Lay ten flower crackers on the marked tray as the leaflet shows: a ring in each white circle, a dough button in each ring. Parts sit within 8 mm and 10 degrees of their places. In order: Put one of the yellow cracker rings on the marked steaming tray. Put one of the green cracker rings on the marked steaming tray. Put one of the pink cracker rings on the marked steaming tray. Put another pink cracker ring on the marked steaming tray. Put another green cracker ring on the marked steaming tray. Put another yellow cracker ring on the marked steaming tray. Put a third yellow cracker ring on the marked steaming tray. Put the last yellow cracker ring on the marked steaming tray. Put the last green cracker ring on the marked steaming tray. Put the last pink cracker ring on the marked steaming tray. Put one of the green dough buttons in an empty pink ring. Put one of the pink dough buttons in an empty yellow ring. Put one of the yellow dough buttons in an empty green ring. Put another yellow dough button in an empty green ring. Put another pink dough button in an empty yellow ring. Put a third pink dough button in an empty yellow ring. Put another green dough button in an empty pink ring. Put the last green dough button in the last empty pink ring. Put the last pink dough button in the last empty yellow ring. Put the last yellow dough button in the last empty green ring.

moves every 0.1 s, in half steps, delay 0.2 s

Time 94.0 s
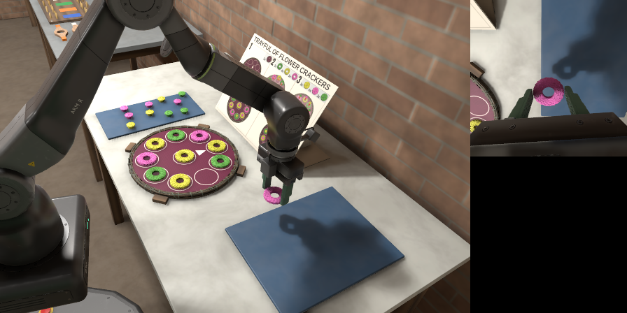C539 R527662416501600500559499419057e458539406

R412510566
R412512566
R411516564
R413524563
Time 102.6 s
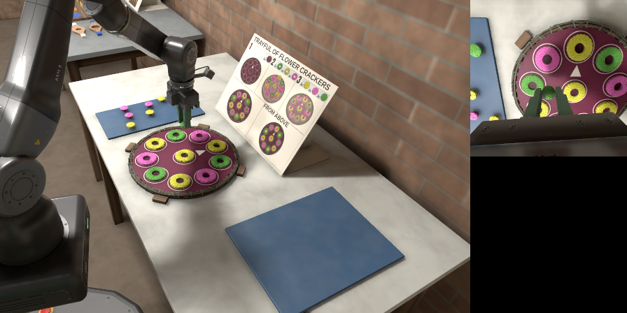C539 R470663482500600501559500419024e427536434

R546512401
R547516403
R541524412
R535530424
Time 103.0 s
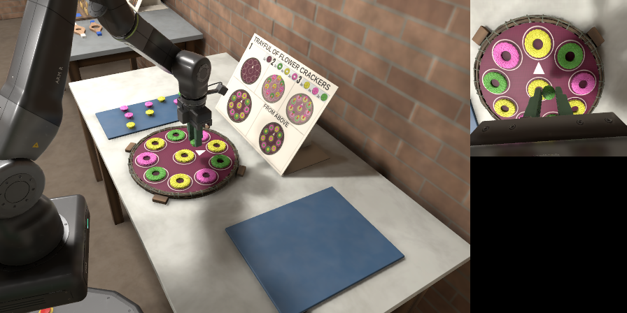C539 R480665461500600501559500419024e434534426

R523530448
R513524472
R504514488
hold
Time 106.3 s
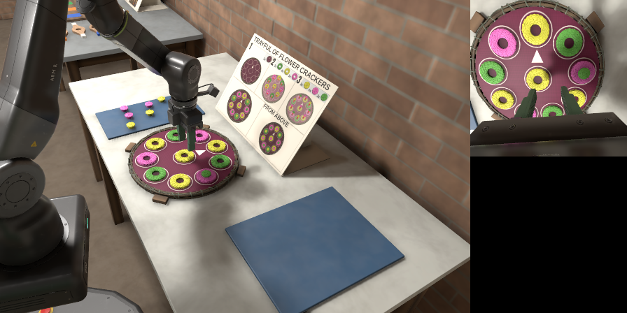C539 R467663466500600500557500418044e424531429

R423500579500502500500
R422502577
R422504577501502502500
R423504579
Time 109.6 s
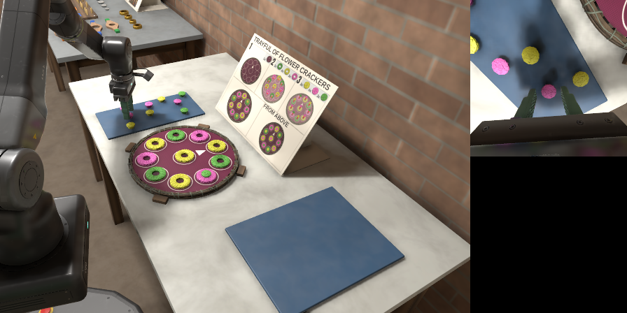C539 R415678520500600500500500400044e397552460

hold
hold
hold
hold
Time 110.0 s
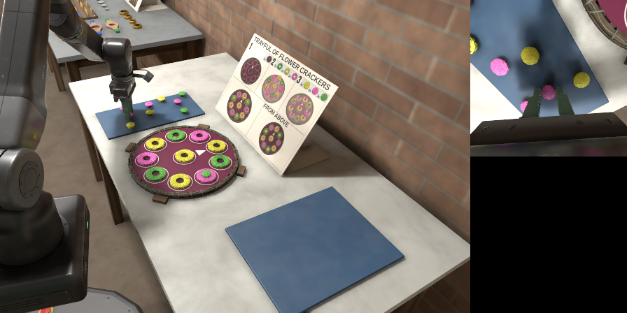C539 R415679520500600500500500400025e397552460

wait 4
R501502497
hold
hold
R502486495
R505466492
R516444475500496500500
R529436453500492500500
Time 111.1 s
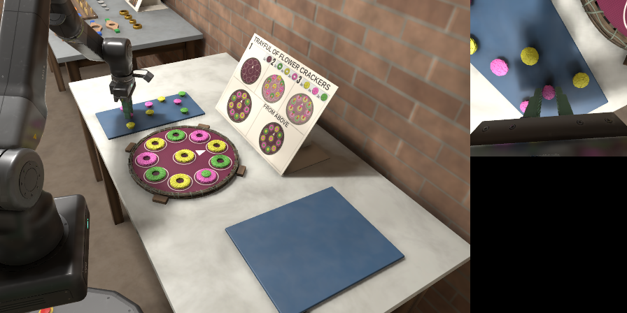C539 R415677520500600500500500400024e397550458

R545446432500492500500
R553466420500492500500
R559482413500492500500
R560490411500492500500
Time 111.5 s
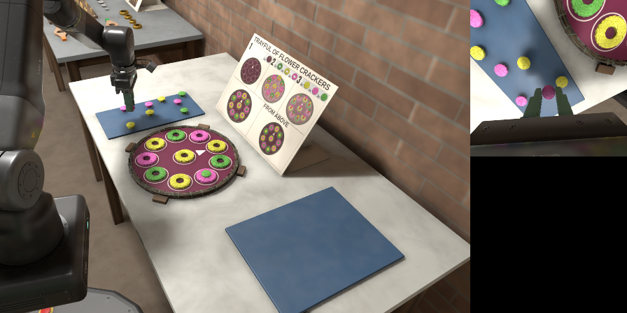C539 R422665509500600500505500400024e401539446

R559494409500494500500
R559498409500494500500
R559500409498492501500
R560502411497492499500
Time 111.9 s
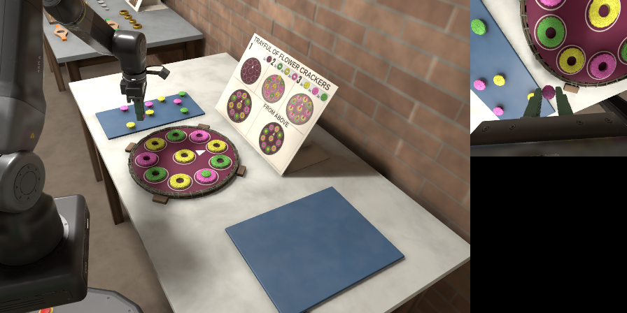C539 R435662490500600501510501401024e408532436

R558502411499492498500
R558504411500492500500
R559506409500494500500
R560510411499494498500
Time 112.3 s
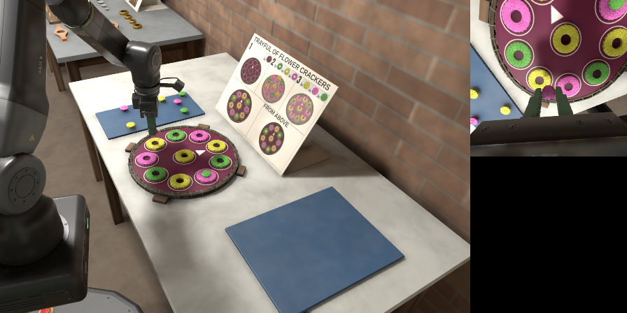C539 R447663471500600500516501401024e415528428

R558514411499492498500
R557518414499492498500
R554524422499494498500
R543532434497494499500
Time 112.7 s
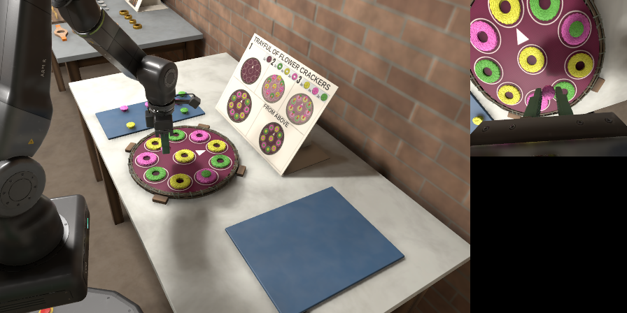C539 R460665452500600501522501402024e424527421

R529530457
R516524475500498500500
R507514489500498500500
hold
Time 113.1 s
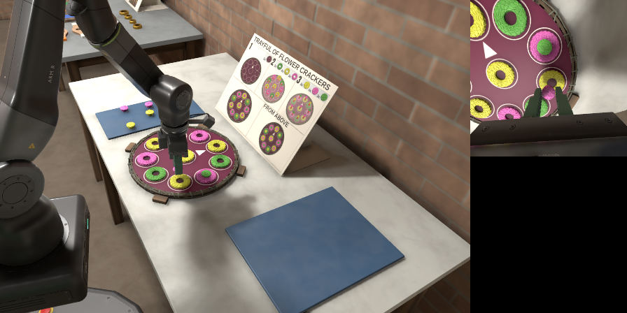C539 R468670440500600500525500403024e431530420

hold
hold
hold
hold
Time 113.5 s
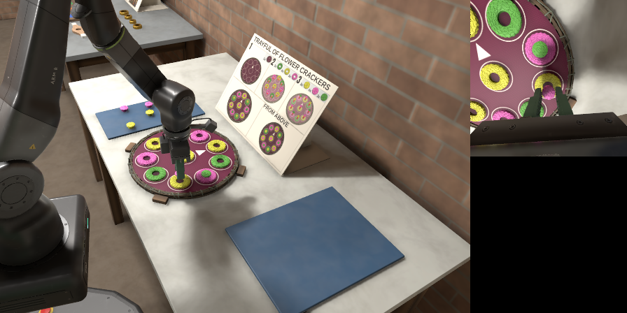C539 R469671439500600500526500403024e432530421

hold
R498502501
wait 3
R500512500
R500522500
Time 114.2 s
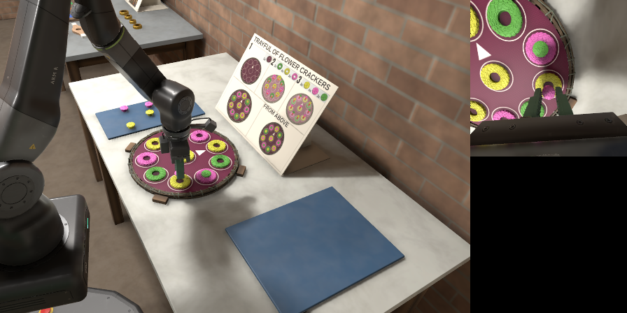C539 R468671440500600500526500403024e432530421

R500524500
R499520498
R499516498
R500512500500500500514
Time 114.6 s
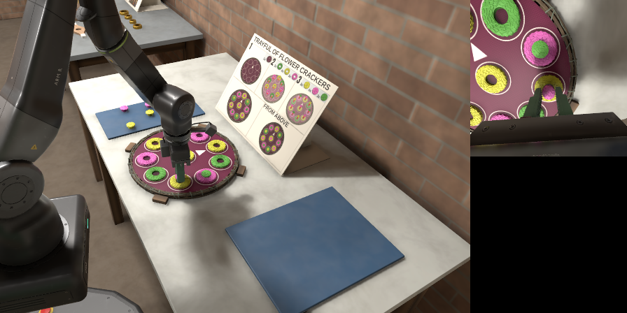C539 R469676440500600500526500403024e434533424

R500508500
hold
hold
hold
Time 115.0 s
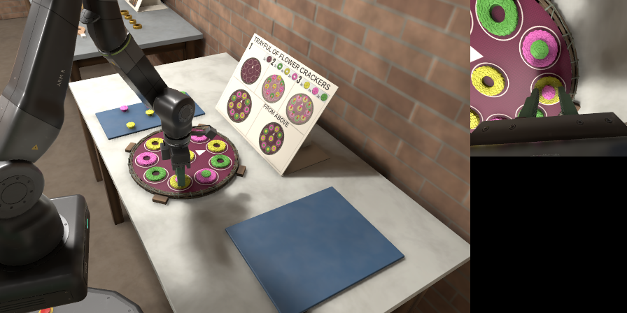C539 R469677440500600500526500403038e435534425

hold
R496482501
R493462509500500500506
R475448531
R457446555
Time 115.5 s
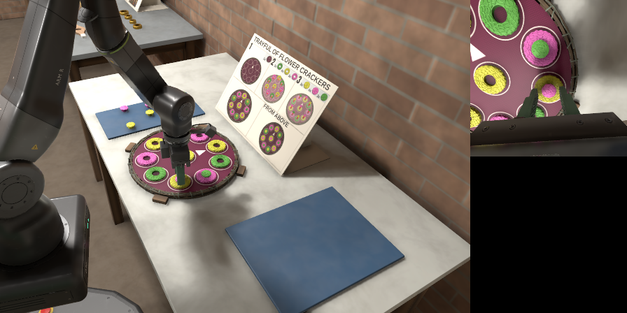C539 R468673441500600500526500403038e432531423

R441458576
R437476586
R433490590
R432496590
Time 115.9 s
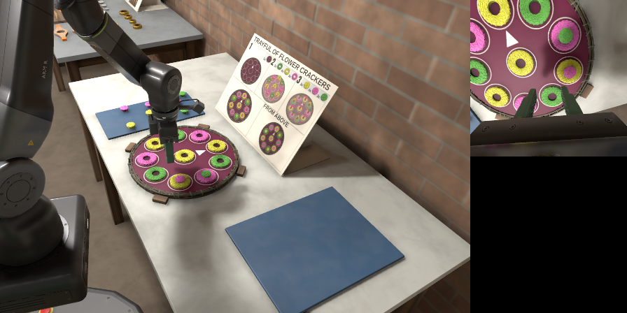C539 R457664455500600500526500403044e420527423

R432498590
R432502592
R432506592
R432508592
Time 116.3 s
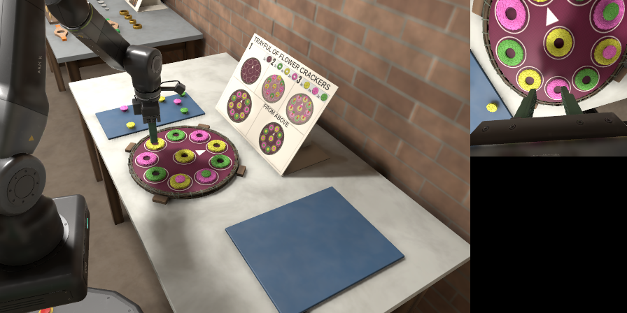C539 R442663475500600499526499403044e411529431

R432512590
R433516588
R439526581
R447532569
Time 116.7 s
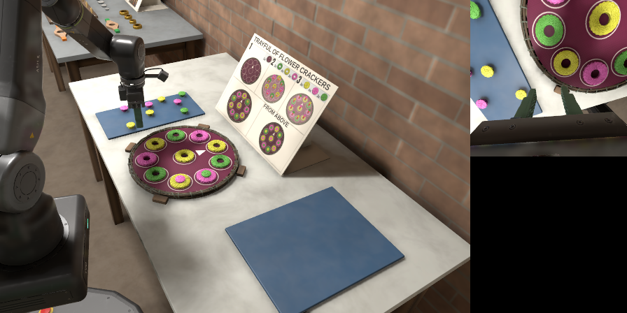C539 R428665494500600499526499403044e404535441

R464532546
R481526524
R493516509
hold
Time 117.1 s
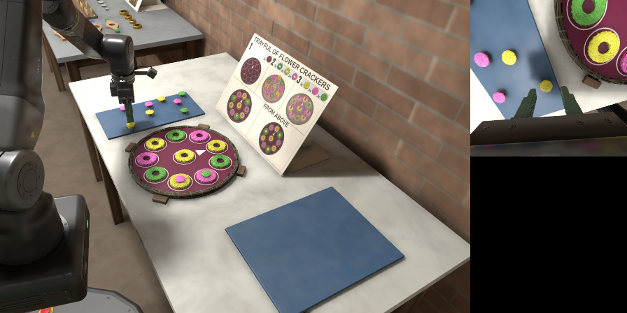C539 R420671505500600499526499403044e399542450

hold
hold
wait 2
R503500497
hold
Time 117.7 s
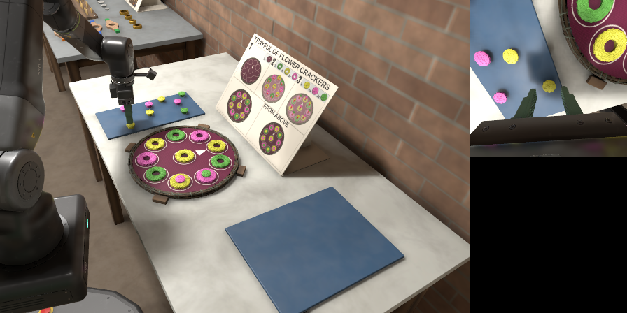C539 R419672506500600500526500403044e399542450

hold
R499502498
hold
R499504498
R499518498
R499534498
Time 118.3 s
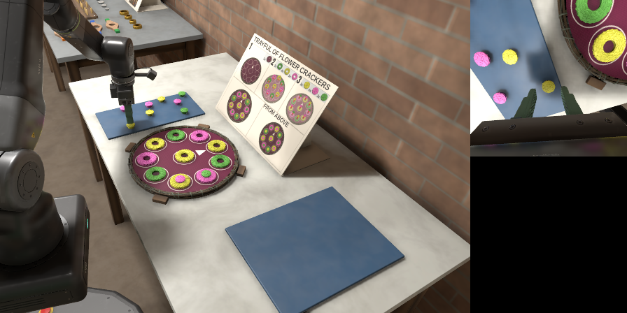C539 R420672505500600500526500403044e400542450

R499534498
R499524498502500499479
R501514497
R501508497500500500500
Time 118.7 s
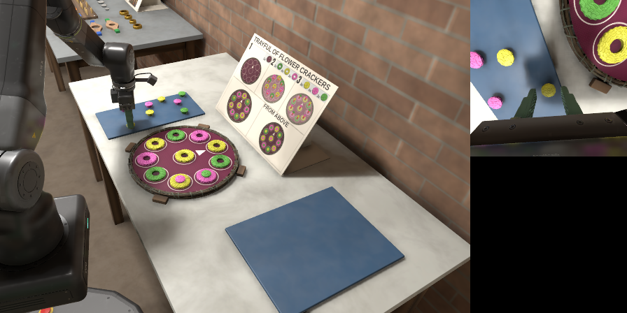C539 R420677505500600500526500403044e400545453

hold
hold
hold
hold
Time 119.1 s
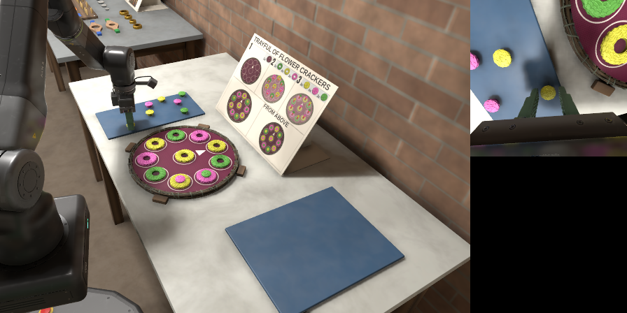C539 R420679505500600500526500403027e400546454

hold
hold
R501484497
R507466495
R528446483
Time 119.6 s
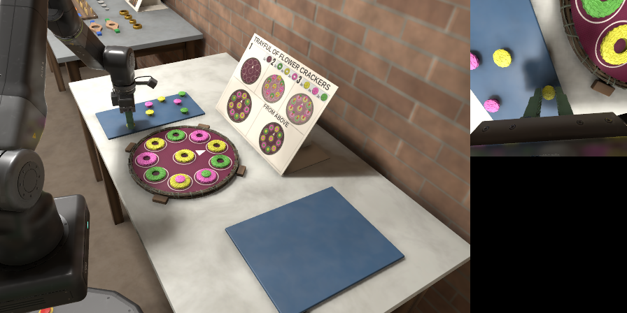C539 R420678505500600500526500403024e400545453

R551436470
R572446460
R587468452
R593486447
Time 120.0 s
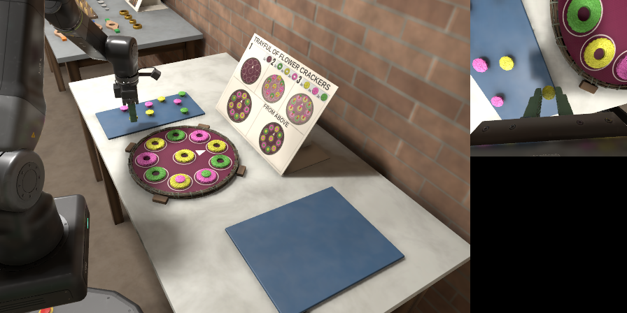C539 R427666501500600500526500403024e405537444

R595492445
R595496447
R595498447
R595500447
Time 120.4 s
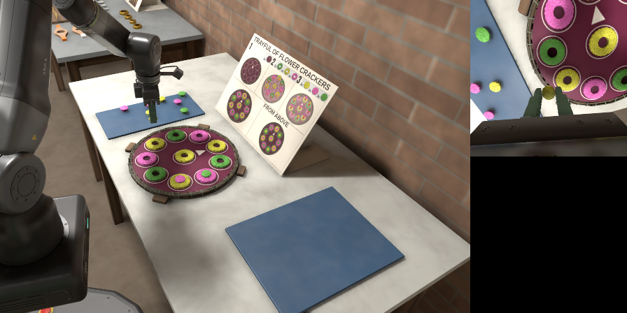C539 R447663490500600500526500403024e415535438

R595502445
R595506447
R593508447
R593512447
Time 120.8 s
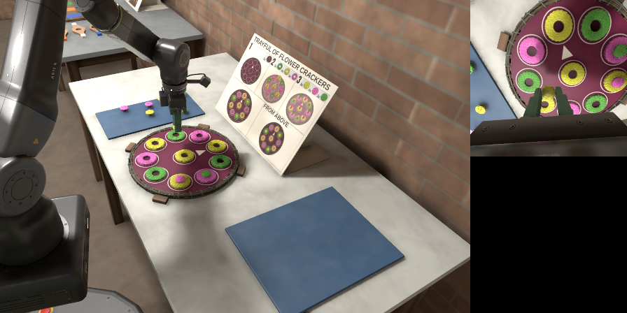C539 R467663479499600500526500403024e427535434

R592518448
R585524453
R571530460
R548530473
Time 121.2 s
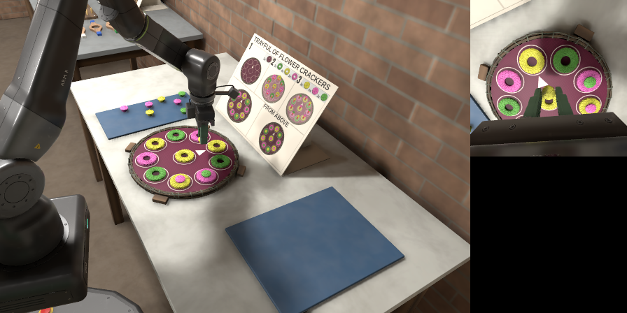C539 R487666468499600500526500403024e439539431

R526524484
R510512492
hold
hold
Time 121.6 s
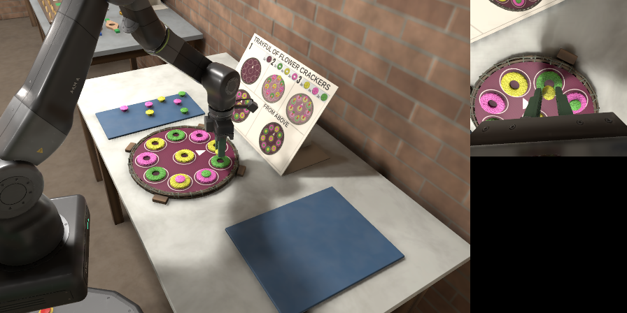C539 R496671463500600500526500403024e445543431

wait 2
R498502501
hold
R498502501
hold
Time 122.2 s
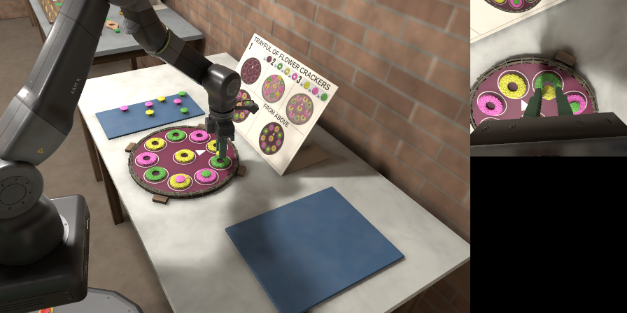C539 R496671463500600500526500403024e445543431

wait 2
R499512498
R499522498
R500524500
R498520501
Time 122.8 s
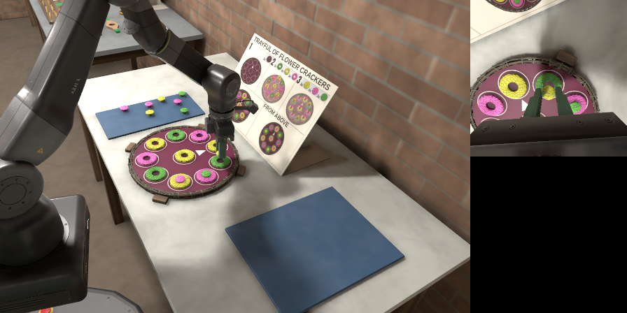C539 R496673463500600500526500403024e445544432

R497516499
R499512498500500500514
hold
hold
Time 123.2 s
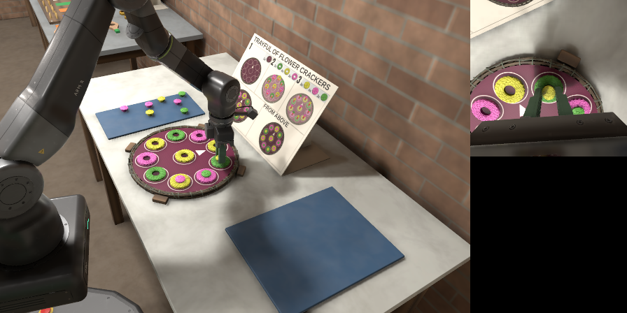C539 R496677463500600500526500403024e447546434

hold
hold
hold
R496484501
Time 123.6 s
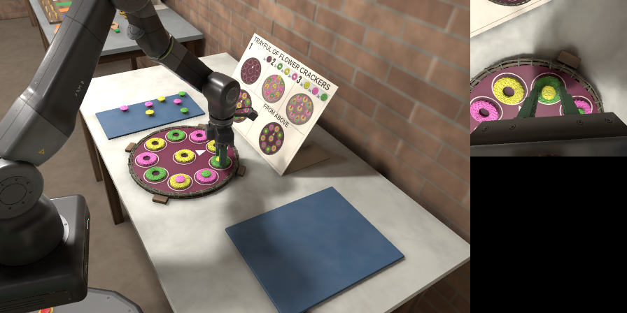C539 R496677463500600500526500403038e447546434

R491466505500500500506
R473448525
R451444544
R434456562
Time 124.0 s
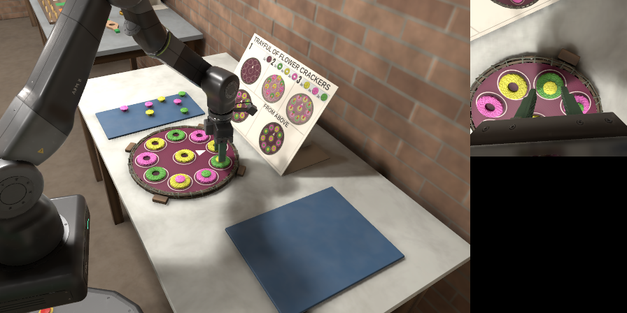C539 R494670465500600500526500403044e443542432

R426474571
R421488575
R421492575
R421496575
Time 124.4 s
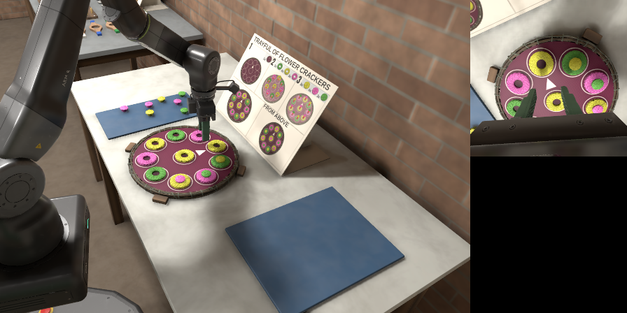C539 R479663480500600500526500403044e431539436

R421500575
R420502577
R420504576
R421506575
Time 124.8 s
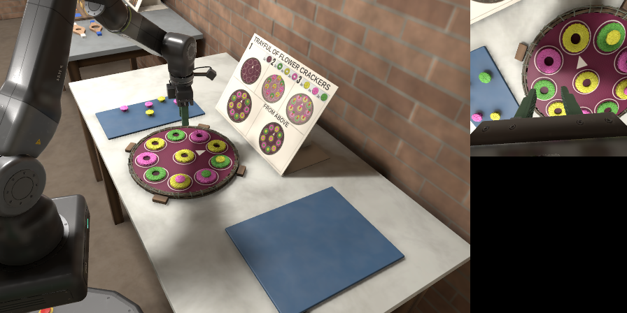C539 R462663497500600500526500403044e422540443

R421508575
R421512575
R423518572
R431526567
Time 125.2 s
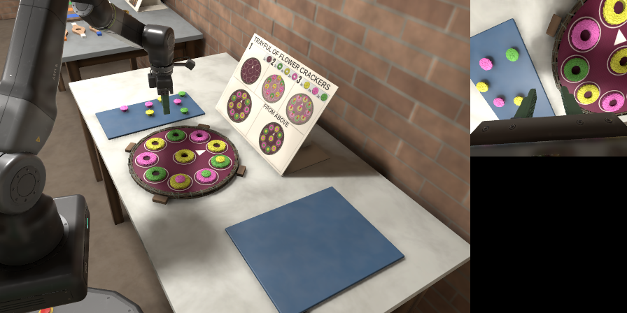C539 R445664513500600499526499403044e413545451

R442532556
R462530536
R479524519
R492514507
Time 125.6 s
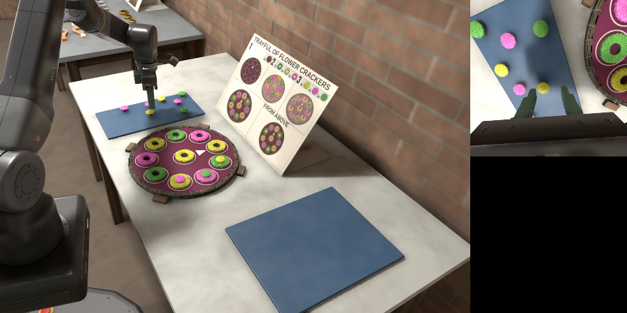C539 R433670525500600499526499403044e406552459

hold
hold
hold
hold
hold
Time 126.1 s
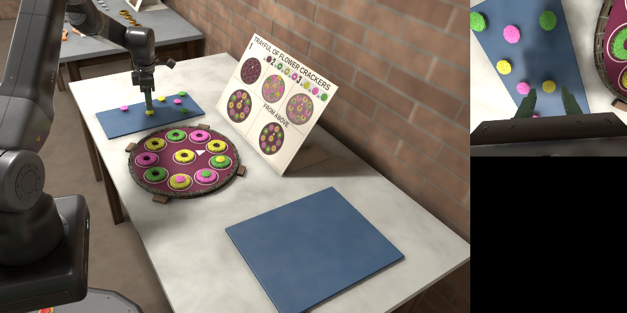C539 R432672526500600500526500403044e406554460

R500500496
hold
R501500497
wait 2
R499520498
R499536498
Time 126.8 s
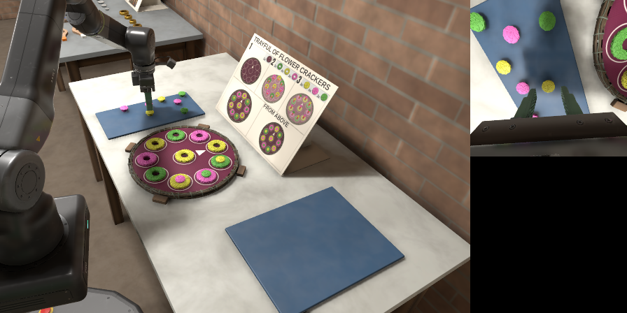C539 R432672526500600500526500403044e406553460

R500536500
R500524500502500499479
R501514497
R501508497500500500500
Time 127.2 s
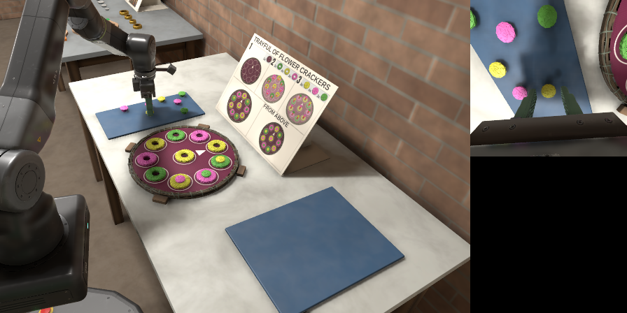C539 R432678526500600500526500403044e406557463

hold
hold
hold
hold
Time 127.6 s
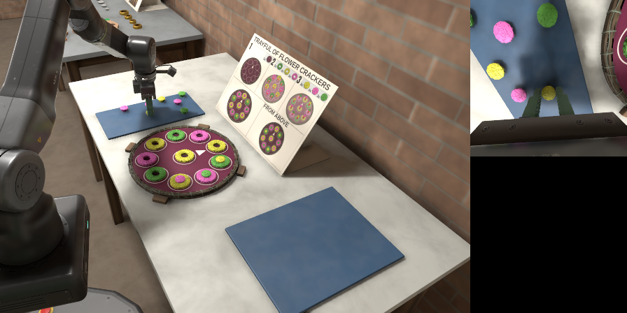C539 R432679526500600500526500403025e407557463

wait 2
R500482496
R502462489
R507440463
R514434435
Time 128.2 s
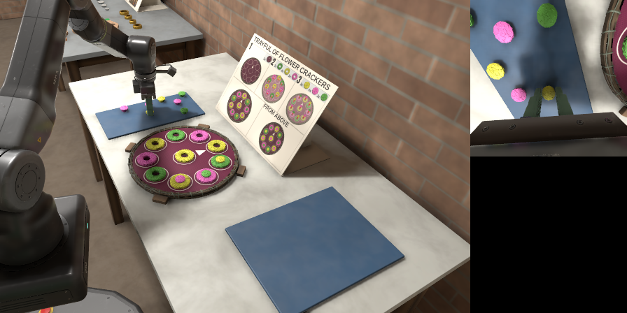C539 R432676526500600500526500403024e406555461

R521448409
R527472396
R526488389
R528494387
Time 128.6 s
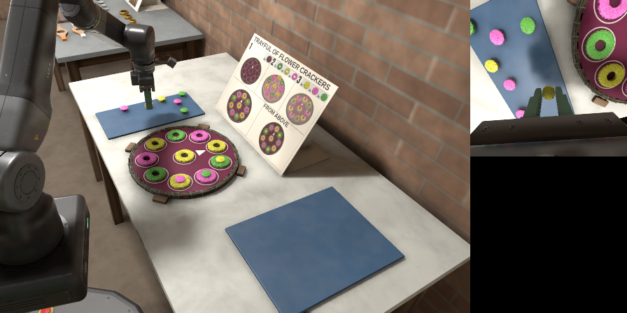C539 R435665511500600500526500403024e408541448

R528498387
R528500387
R526502388
R526506388
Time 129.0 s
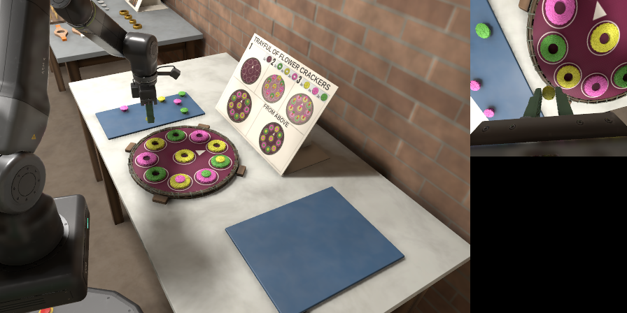C539 R441663487500600501526501403024e411532435

R526510388
R526516389
R525524398
R520530413
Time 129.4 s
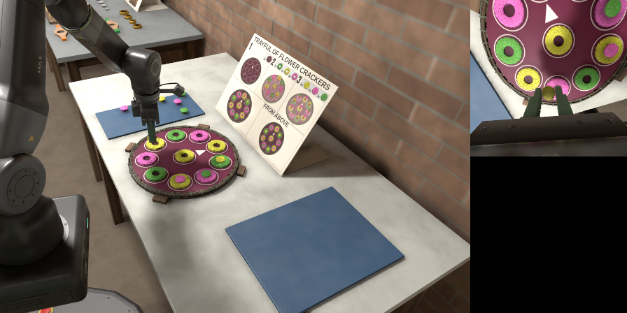C539 R447665463500600501526501403024e415527425

R513530439
R508526465
R503516486
hold
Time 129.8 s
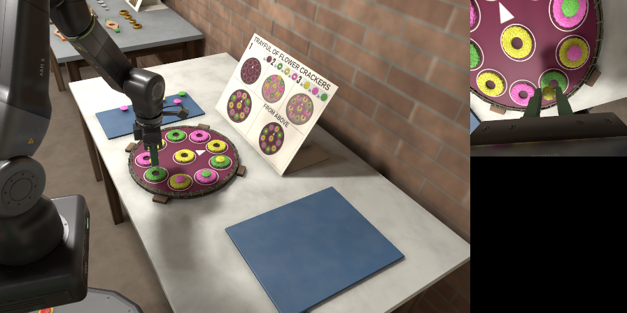C539 R450670447500600500526500403024e420528424

hold
hold
hold
R500502500
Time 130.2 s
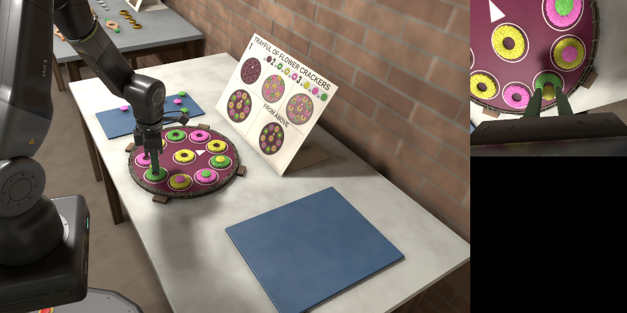C539 R451671446500600500526500403024e420528425

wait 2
R500512500
R500522500
R500524500
R500520500
R499518498
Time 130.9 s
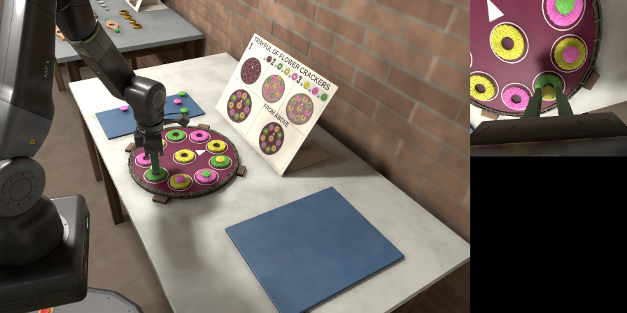C539 R451674447500600500526500403024e422530428

R499514498500500500514
hold
hold
hold
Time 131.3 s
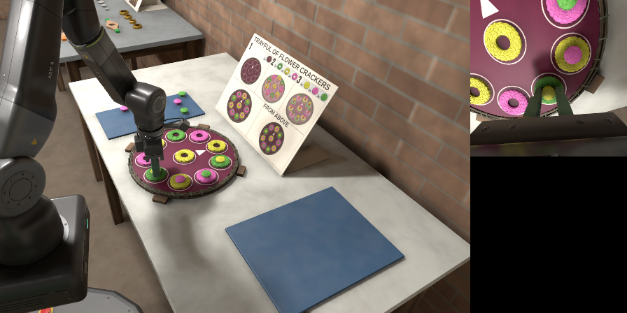C539 R451677446500600500526500403024e423532430

hold
hold
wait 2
R501484502
R502466510500500500506
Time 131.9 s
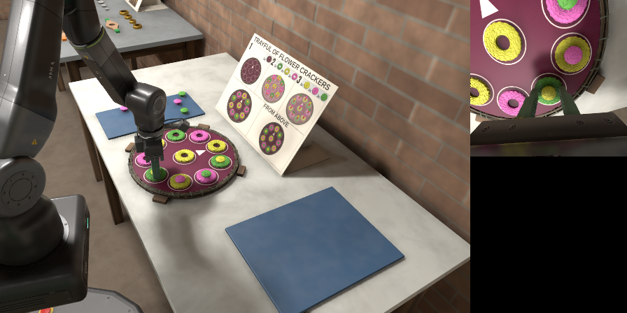C539 R451677446500600500526500403038e423532430

R500450534
R500444562
R501454587
R504472599
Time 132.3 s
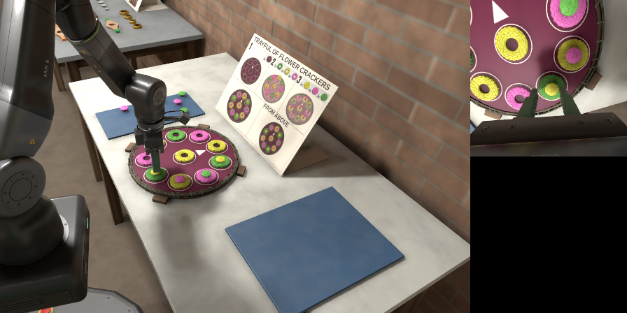C539 R451669452500600500526500403044e418527425

R502486606
R503492608
R503496608
R503498608
